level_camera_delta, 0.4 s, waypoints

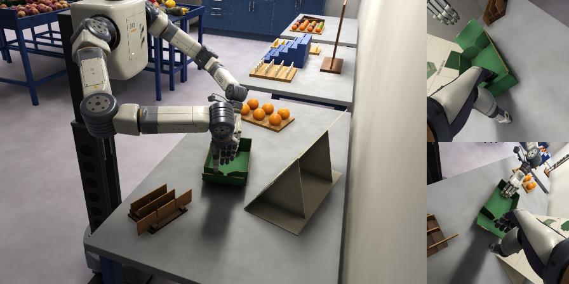R 37 624 939, -1 99 -10, 16 10 98, 40, tips 15 19 125, 21 74 125, 4 74 125, -13 75 122, -28 77 109. L 88 754 1286, 1 100 3, 16 -3 99, 96, tips 15 12 123, 21 -106 124, 4 -103 126, -13 -107 122, -28 -104 102. Base. Camera 1624, 2 50 87, 100 -4 0

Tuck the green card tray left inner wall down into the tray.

R502502499500500500499t500500500i500500500m500500500r500500500 L500512501505500501500t500500500i500500500m498486498r500500500l500500500
